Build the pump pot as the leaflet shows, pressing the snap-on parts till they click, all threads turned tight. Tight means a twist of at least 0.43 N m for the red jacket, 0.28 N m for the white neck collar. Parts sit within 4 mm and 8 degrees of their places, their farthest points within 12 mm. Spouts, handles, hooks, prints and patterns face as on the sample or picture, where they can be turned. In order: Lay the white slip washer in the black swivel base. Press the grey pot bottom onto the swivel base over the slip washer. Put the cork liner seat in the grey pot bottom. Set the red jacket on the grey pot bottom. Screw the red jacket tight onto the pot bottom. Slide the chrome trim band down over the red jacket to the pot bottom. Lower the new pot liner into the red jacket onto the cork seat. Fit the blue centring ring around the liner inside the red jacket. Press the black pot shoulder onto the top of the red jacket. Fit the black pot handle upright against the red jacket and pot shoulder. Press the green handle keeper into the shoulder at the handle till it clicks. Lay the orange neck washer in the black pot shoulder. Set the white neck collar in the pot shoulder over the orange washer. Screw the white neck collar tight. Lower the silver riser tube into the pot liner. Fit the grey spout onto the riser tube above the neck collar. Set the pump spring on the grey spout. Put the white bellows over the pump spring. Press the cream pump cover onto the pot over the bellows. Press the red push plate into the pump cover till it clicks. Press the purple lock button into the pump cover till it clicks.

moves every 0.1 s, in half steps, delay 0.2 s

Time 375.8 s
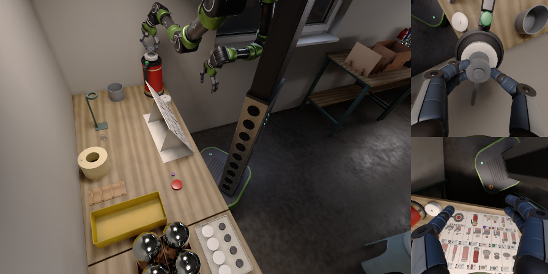C548 R522695528500600500565500424092t500445646i512554647m488554647e600644569 L428676588500600500401500510032t500526644i512476646m488476646e488623510

hold
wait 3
L501504496
L503508496
L503512496
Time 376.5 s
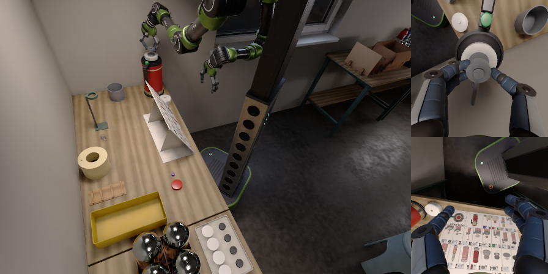C548 R522695528500600500565500424092t500445646i512554647m488554647e600644568 L428676588500600500401500510032t500526644i512476646m488476646e488623510

L503512496
L503512496
L500512498
L500514498
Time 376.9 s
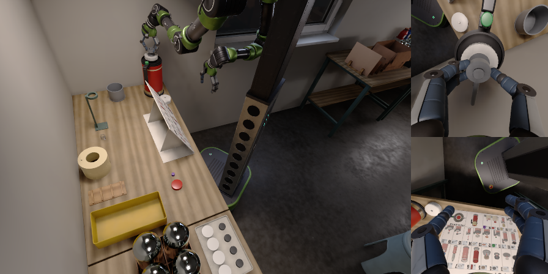C548 R522695528500600500565500424092t500445646i512554647m488554647e600644568 L428678588500600500401500510032t500526644i512476646m488476646e488624510

L500514498
hold
L503506496
hold
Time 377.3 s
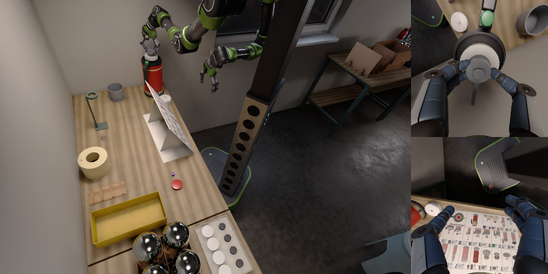C548 R522695528500600500565500424092t500445646i512554647m488554647e600644568 L428680588500600500401500510032t500526644i512477646m488476646e488624510

hold
L500498498
hold
hold
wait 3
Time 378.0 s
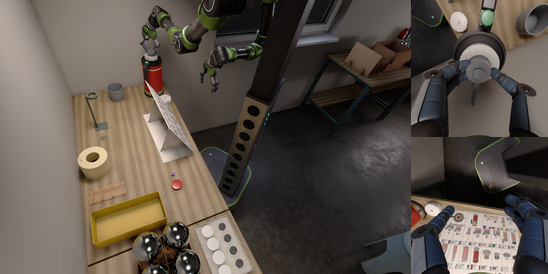C548 R522695528500600500565500424092t500445646i512554647m488554647e600644568 L428680588500600500401500510032t500526644i512477646m488476646e488623510

L503504496
L503508494t500467485i500528489m500529488
Lt500466484i500528488m500530487
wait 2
L503508494
L503512494
L503514494
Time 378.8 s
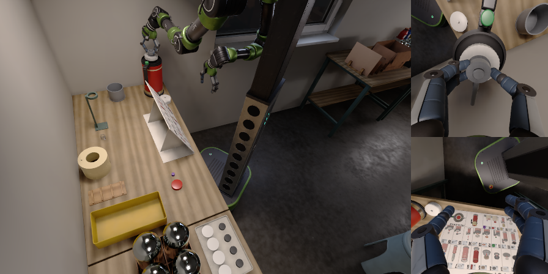C548 R522695528500600500565500424092t500445646i512554647m488554647e600644568 L428681588499600500401499510032t500525644i512477646m488476646e488624510

L501514494
L501514494
hold
hold
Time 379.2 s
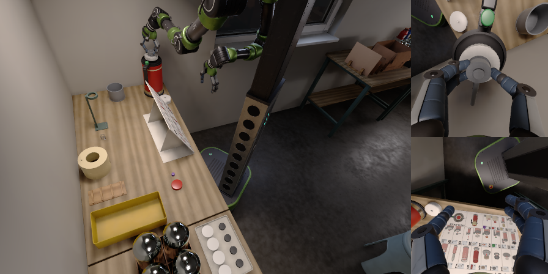C548 R522695528500600500565500424092t500445646i512554647m488554647e600644568 L428681587499600500401499510032t500525644i512477646m488476646e488624510

hold
hold
L503512494
L503516494
L503520494
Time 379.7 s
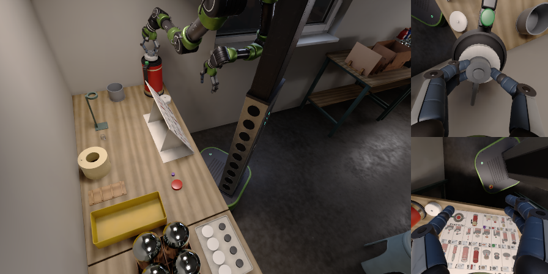C548 R522695528500600500565500424092t500445646i512554647m488554647e600644568 L428682587499600500401499510032t500525644i512477646m488476646e488624510

L503522494
L503524494
L503528494
Lt500465483i500528489m500528489
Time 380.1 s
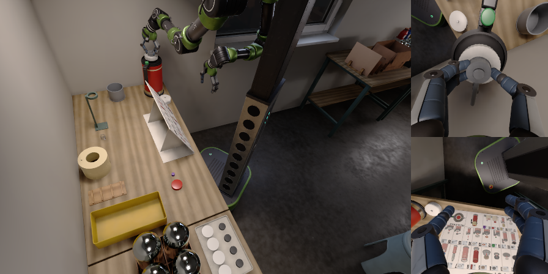C548 R522695528500600500565500424092t500445646i512554647m488554647e600644568 L428683588499600501401499510032t500526644i512477646m488476646e488623510

hold
hold
L501532492
L503534492
L504538490
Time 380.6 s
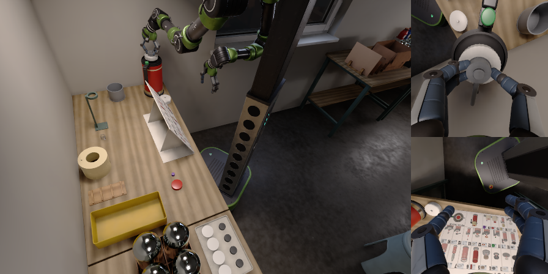C548 R522695528500600500565500424092t500445646i512554647m488554647e600644568 L428683588500600501401500510032t500526644i512477645m488476645e487623510

L504542490
hold
hold
hold
L503520494498502500500t500481493i500514496m500515496
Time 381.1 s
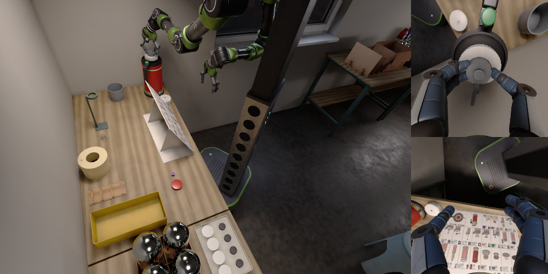C548 R523695528500600500565500424092t500445646i512554647m488554647e600644568 L428683587500600501400500510032t500526644i512477645m488476645e487623510

L503502496500502500500t500499500i500500501m500500501
L503498496t500501500i500499500m500499500
L503494496t500502500i500497500m500497500
L503476496t500503500i500496500m500497500
L503452496
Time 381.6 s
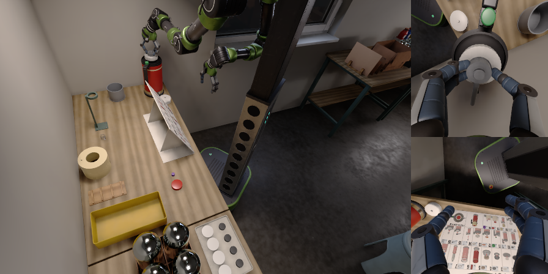C548 R522695528500600500565500424092t500445646i512554647m488554647e600644568 L428683587501600501401501511036t500528644i512476645m488474646e487624510

L503438496m500498500
L503440496i500498500
L502460498t500501501i500497501m500498501
Lt500502501i500497501m500497501
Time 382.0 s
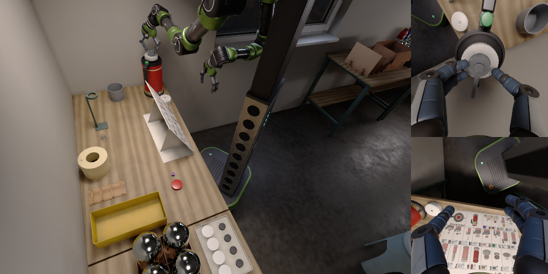C548 R522695528500600500565500424092t500445646i512554647m488554647e600644569 L428677587500600501401500511041t500531644i512473645m488472646e488625509

L500492498i500497501
hold
hold
Lm500499500
